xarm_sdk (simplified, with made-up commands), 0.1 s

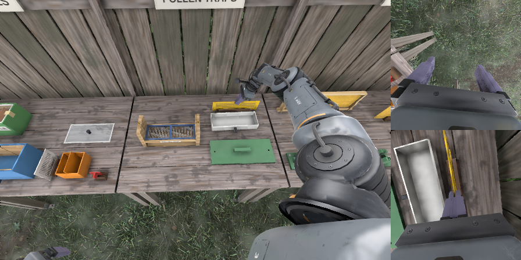R 330 -767 84, 32 20 -93, 54 -84 0, 2. L 546 262 173, 0 0 -100, 0 100 0, 94. Head -59 59. Camera 195 -58 889, 26 -44 -86, -86 -51 0
right.set_servo_cartesian([329.5, -766.9, 83.8, 180.0, -22.0, 32.6])
right.set_gripper_position(17)
left.set_servo_cartesian([546.1, 261.9, 172.8, 180.0, 0.0, 180.0])
left.set_gripper_position(850)
head.move(-59.1, 59.1)

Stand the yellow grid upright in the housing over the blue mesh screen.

right.set_servo_cartesian([329.5, -766.9, 88.3, 179.9, -22.0, 32.5])
right.set_gripper_position(0)
head.move(-59.0, 59.1)
